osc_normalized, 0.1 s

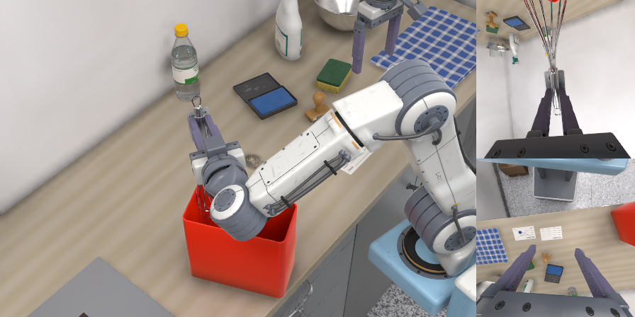R 601 49 323, 0 0 -100, 0 100 0, 80. L 609 459 382, 92 -36 -18, 36 93 -5, 15. Camera -133 914 1215, 56 -40 -73, -61 -79 -3

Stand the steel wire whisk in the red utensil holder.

[0.000, 0.000, 0.000, 0.000, 0.000, 0.000, -1.00, 0.000, 0.001, -0.138, 0.000, 0.000, 0.000, 1.00]
